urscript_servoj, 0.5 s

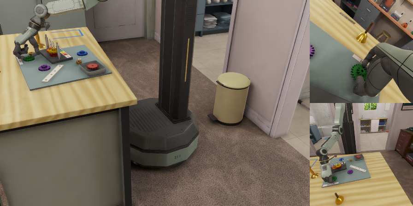R joints 20 31 47 26 -48 -39, 731 -146 757, 0 7 -100, 99 13 1, 20, tips 22 29 129, 23 83 130, 8 53 89, -13 49 80. Torso joints 705. Base. Camera 823 1520 1418, -40 -75 -52, -89 45 2
servoj([0.3541, 0.5402, 0.8216, 0.4569, -0.8425, -0.6778])
rq_move(211)
set_thumb([0.022, 0.029, 0.129])
set_index([0.023, 0.083, 0.130])
set_middle([0.008, 0.053, 0.089])
set_ring([-0.013, 0.049, 0.080])
set_torso([0.705])
set_base([0.000, 0.000, 0.0000])

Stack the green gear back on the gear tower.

rq_move(231)
set_thumb([0.022, 0.035, 0.129])
set_index([0.023, 0.074, 0.131])
set_base([0.000, 0.000, -0.0005])
